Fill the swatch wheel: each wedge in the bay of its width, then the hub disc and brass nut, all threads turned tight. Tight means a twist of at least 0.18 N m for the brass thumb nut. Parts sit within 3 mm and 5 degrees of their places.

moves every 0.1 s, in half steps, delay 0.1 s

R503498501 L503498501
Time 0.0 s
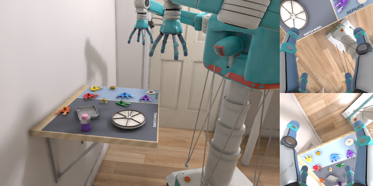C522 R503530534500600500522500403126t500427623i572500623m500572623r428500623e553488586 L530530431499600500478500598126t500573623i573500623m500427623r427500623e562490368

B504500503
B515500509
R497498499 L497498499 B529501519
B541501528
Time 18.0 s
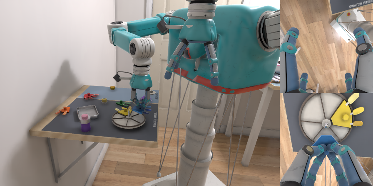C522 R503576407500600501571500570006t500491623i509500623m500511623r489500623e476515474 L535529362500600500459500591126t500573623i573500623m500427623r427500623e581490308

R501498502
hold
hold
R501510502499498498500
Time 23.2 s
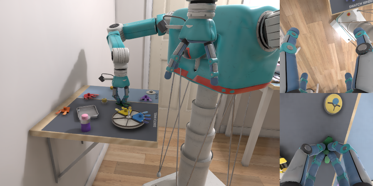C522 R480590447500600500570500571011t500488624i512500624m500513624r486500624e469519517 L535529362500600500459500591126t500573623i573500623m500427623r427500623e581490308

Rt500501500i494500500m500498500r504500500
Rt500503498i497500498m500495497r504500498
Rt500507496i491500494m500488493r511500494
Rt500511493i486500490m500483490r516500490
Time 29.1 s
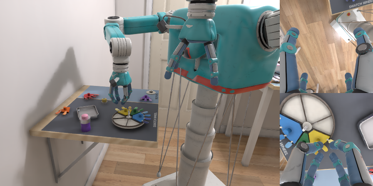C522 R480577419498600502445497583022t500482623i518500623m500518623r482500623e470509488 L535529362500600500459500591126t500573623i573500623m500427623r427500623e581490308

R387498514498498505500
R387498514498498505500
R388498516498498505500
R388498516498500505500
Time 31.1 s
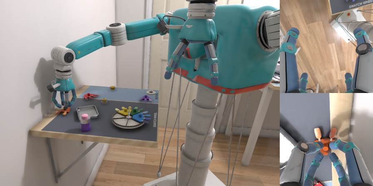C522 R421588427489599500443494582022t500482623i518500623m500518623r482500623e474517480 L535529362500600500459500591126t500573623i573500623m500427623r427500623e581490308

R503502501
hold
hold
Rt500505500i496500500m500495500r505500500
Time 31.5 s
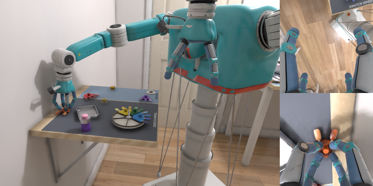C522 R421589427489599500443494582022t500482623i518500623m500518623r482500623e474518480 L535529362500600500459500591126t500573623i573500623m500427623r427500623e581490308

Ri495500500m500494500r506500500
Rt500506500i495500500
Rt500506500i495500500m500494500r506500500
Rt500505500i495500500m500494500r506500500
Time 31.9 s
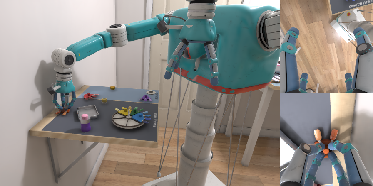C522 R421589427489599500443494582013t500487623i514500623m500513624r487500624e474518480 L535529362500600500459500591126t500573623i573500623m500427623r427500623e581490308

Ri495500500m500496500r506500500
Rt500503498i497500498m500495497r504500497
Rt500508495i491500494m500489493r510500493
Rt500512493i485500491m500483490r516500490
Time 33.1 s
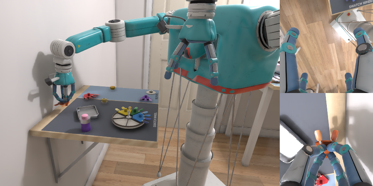C522 R422579427489599501451494587006t500491623i510500623m500511623r490500623e472512483 L535529362500600500459500591126t500573623i573500623m500427623r427500623e581490308

R593474474502570499500
R604488470502576499500
R609496470500578500500
R609496470500578500500
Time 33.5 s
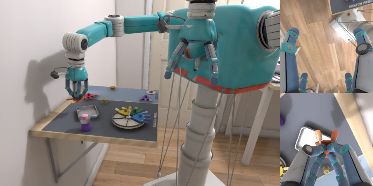C522 R441573421491599506499494600006t500491623i510500623m500511623r490500623e471507485 L535529362500600500459500591126t500573623i573500623m500427623r427500623e581490308

R609496470499578498500
R609496470499578498500
R601496472500572500500
R591498475502566499500
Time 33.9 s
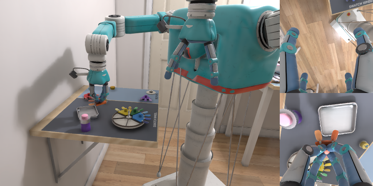C522 R465573414495600509554495584006t500491623i510500623m500511623r490500623e472508481 L535529362500600500459500591126t500573623i573500623m500427623r427500623e581490308

R569504480501550497500
R548510487499532498500
R527506494500518500500
hold
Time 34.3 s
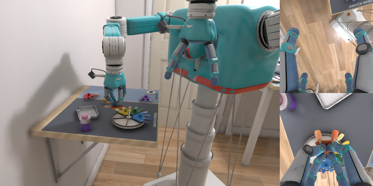C522 R480575409499600509581495559006t500491623i510500623m500511623r490500623e475510476 L535529362500600500459500591126t500573623i573500623m500427623r427500623e581490308

R500498500500500500500
R500498500
R501500502
R501510502497500499500
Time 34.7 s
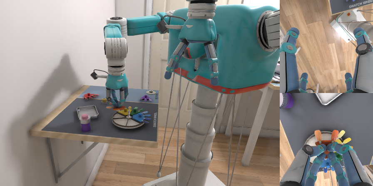C522 R481575409500600510582495556006t500491623i510500623m500511623r490500623e475510475 L535529362500600500459500591126t500573623i573500623m500427623r427500623e581490308

R501522502
R501526502496502500500
R501526502
R501524502497500499500
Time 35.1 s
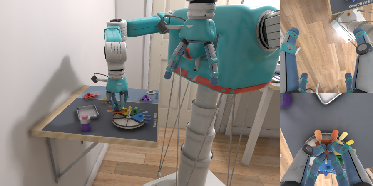C522 R481580409500600508583496556006t500491623i510500623m500511623r490500623e475513476 L535529362500600500459500591126t500573623i573500623m500427623r427500623e581490308

R501520502
R501514502
R502508499
R502502499
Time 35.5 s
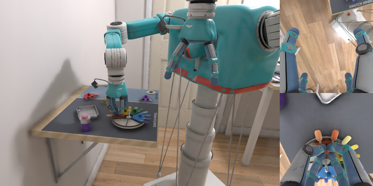C522 R481585409500600507583496556006t500491623i510500623m500511623r490500623e475515477 L535529362500600500459500591126t500573623i573500623m500427623r427500623e581490308

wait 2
R501500502t500506497i492500496m500491495r508500496
Rt500499500i499500500m500499500r501500500
Rt500498500i501500500m500501500r499500500
Rt500497500i503500500m500503500r497500500
Rt500497499i504500499m500504499r496500499
R500494500t500494500i507500500m500506500r493500500
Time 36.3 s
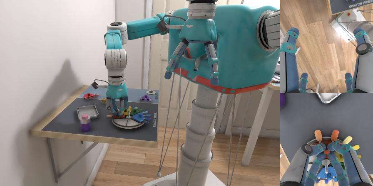C522 R481585409500600507583496556010t500488623i512500623m500512624r489500624e475516477 L535529362500600500459500591126t500573623i573500623m500427623r427500623e581490308

R499474503i505500500m500505500
R496454509m500503500r496500500
R478454530498492501500
R458466557498480501500
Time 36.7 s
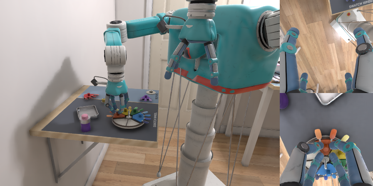C522 R480581410500600506583496556021t500483623i518500623m500518623r483500623e474513478 L535529362500600500459500591126t500573623i573500623m500427623r427500623e581490308

R442482577498474501500
R435492586497470499500
R433496589497468499500
R433498589497468499500
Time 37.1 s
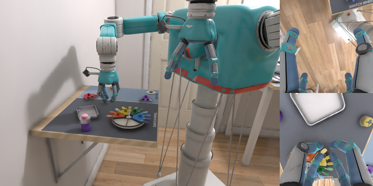C522 R469576425499600505571498570022t500483623i518500623m500518623r482500623e469509494 L535529362500600500459500591126t500573623i573500623m500427623r427500623e581490308

R433498589497468499500
R433498589497466499500
R433496589498466501500
R432498588498468501500
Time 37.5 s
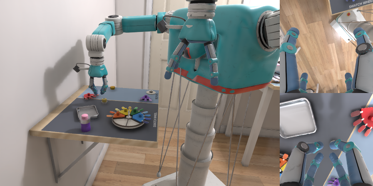C522 R454576445499600502552499586022t500483623i518500623m500518623r482500623e467507514 L535529362500600500459500591126t500573623i573500623m500427623r427500623e581490308

R437498580497470499500
R445500574499474498500
R458504557500480500500
R471510539500486500500
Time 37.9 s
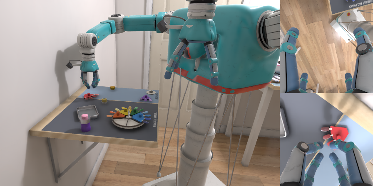C522 R440577463499600501532500595022t500483623i518500623m500518623r482500623e469506527 L535529362500600500459500591126t500573623i573500623m500427623r427500623e581490308

R486506519
R497500506500498500500
R503498501
hold
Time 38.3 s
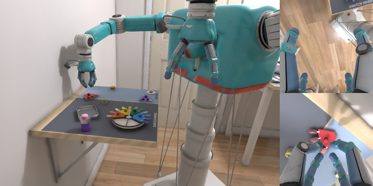C522 R436578468499600500525500597022t500483623i518500623m500518623r482500623e470506530 L535529362500600500459500591126t500573623i573500623m500427623r427500623e581490308

hold
hold
hold
R502496499
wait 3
R503512501
R500530500
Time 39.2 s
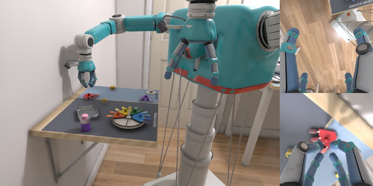C522 R436578468499600500525500597022t500483623i518500623m500518623r482500623e470506530 L535529362500600500459500591126t500573623i573500623m500427623r427500623e581490308

R500540500
R498540501498500501500
R501532502
R503522501
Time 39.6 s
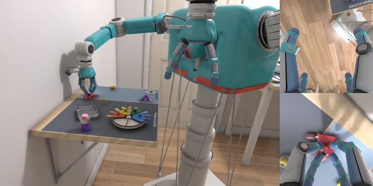C522 R436588468499600500525500597022t500483623i518500623m500518623r482500623e470511529 L535529362500600500459500591126t500573623i573500623m500427623r427500623e581490308

R503510501500500500500
hold
hold
Rt500505500i497500500m500496500r504500500
Ri496500500m500495500
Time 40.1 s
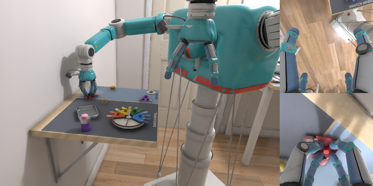C522 R436590468499600500525500597021t500483623i518500623m500518623r482500623e470513528 L535529362500600500459500591126t500573623i573500623m500427623r427500623e581490308

Rt500506500m500495500r505500500
Rt500506500i496500500m500495500r505500500
Rt500505500i496500500m500495500r505500500
Rt500506500i496500500m500494500r505500500
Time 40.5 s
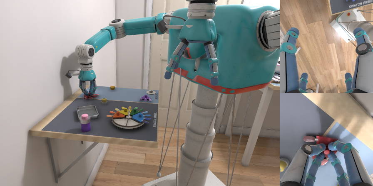C522 R436590468499600500525500597010t500489624i514500623m500513624r487500623e470513528 L535529362500600500459500591126t500573623i573500623m500427623r427500623e581490308

Rt500500499i495500500m500499499r505500500
Ri495500500r500500499
Rt500506497i496500498m500492496r505500497
Rt500511495i491500494m500486493r511500493
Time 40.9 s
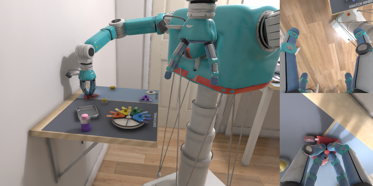C522 R436590468499600500525500597010t500489624i511500624m500513624r489500624e470513528 L535529362500600500459500591126t500573623i573500623m500427623r427500623e581490308

R500496500t500512495i489500493m500484493r514500493
R500480500
R502462499500502500500
R504446498500510500500
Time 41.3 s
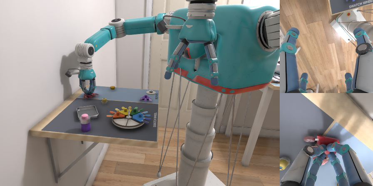C522 R436587468499600500525500597006t500492624i510500623m500512624r490500623e470512528 L535529362500600500459500591126t500573623i573500623m500427623r427500623e581490308

R509438491500520500500m500485492
R526442468500536500500
R542454443500548500500
R554474424500556500500e489488451
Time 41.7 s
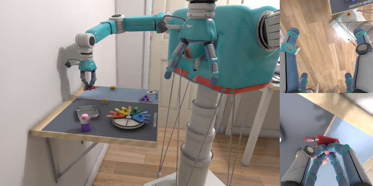C522 R440576463499600500545501589006t500492624i510500623m500512624r490500623e470506529 L535529362500600500459500591126t500573623i573500623m500427623r427500623e581490308

R561488416500560500500
R566496413500560500500m500484491
R565498412499560498500t500512494i487500493m500482490r515500492
R565496412499560498500t500513493i486500491m500481489r516500490
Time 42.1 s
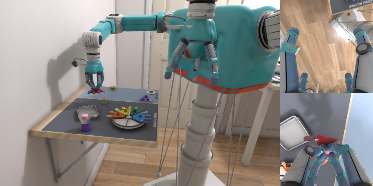C522 R453574444499600500578501562006t500492624i510500623m500512624r490500623e468506516 L535529362500600500459500591126t500573623i573500623m500427623r427500623e581490308

R565496412500562500500
R565496412500562500500i485500491m500480489r517500490
R565498412500562500500
R564496412500560500500
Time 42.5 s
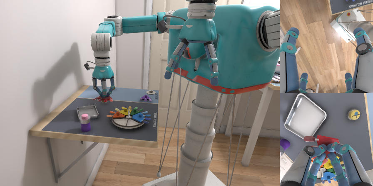C522 R466574424499600500598501521006t500492624i510500622m500512624r490500623e468508499 L535529362500600500459500591126t500573623i573500623m500427623r427500623e581490308

R565496414500560500500
R561498421500556500500
R555498429500550500500
R541504446500538500500
